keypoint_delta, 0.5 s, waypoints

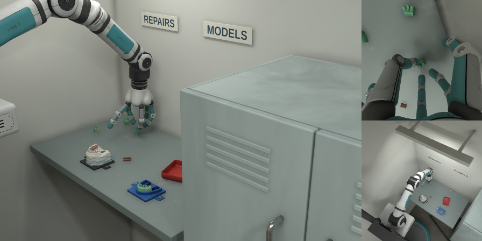R -178 649 1595, -9 99 7, 78 11 -61, 33, tips 0 -24 147, 72 -23 147, 15 20 147, -14 20 147, -111 -36 129. Base. Camera 695, -1 37 93, 100 2 0

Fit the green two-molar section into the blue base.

R500522500502501498494500503t500501500i500500500m500499500r500500500l500500500
